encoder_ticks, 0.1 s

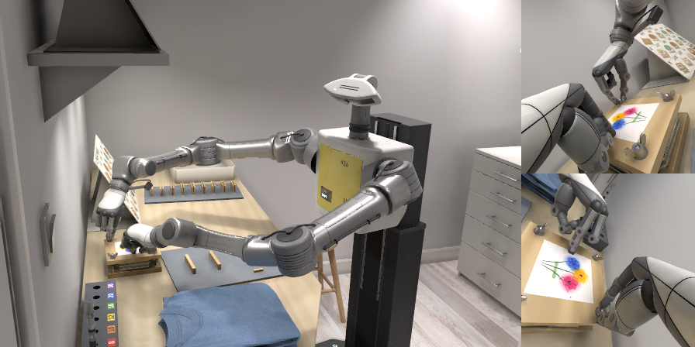R joints 60 59 -52 83 88 -51 -24, 778 -313 77, 18 -1 -98, 61 78 10, 2, tips 16 36 134, 20 60 136, 7 48 67, -11 46 60. L joints 71 22 -75 78 48 -18 41, 732 -188 68, 13 -49 -86, -57 67 -47, 0, tips 22 -47 87, 18 -55 135, 7 -47 81, -11 -44 71. Torso joints 625. Base. Camera 1098 1233 772, -47 -83 -30, -88 48 2
2726,2725,1457,2997,3054,1473,1772,2,16,36,134,20,60,136,7,48,67,-11,46,60,2853,2299,1194,2938,2596,1845,2510,0,22,-47,87,18,-55,135,7,-47,81,-11,-44,71,625,0,0,2048

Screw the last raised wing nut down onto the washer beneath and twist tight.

2725,2726,1436,3019,2970,1485,1961,1,20,56,127,20,41,128,7,48,67,-11,45,60,2854,2290,1177,2919,2614,1848,2502,0,23,-47,87,19,-48,132,6,-47,81,-11,-44,71,624,0,0,2048
